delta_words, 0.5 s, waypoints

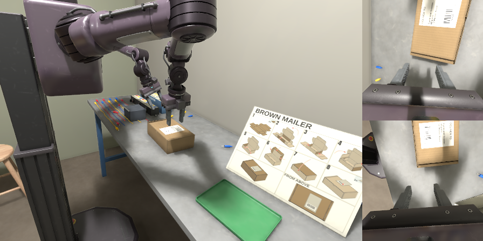R -5 310 741, 0 99 17, 85 -9 51, 50. L -113 337 1030, 42 91 3, -75 36 -56, 60. Base. Camera 1303, 3 38 92, 100 -7 0

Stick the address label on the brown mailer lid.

done
